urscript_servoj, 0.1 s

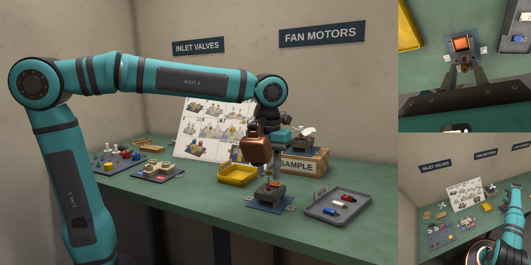R joints 45 -13 114 0 79 130, 389 -322 93, 0 1 -100, 10 -99 -1, 35. Camera -300 -704 411, 72 65 -24, 66 -75 -7
servoj([0.7767, -0.2231, 1.9895, 0.0039, 1.3791, 2.2610])
rq_move(174)

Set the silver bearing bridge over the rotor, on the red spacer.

servoj([0.7758, -0.2255, 1.9936, 0.0025, 1.3738, 2.2624])
rq_move(255)
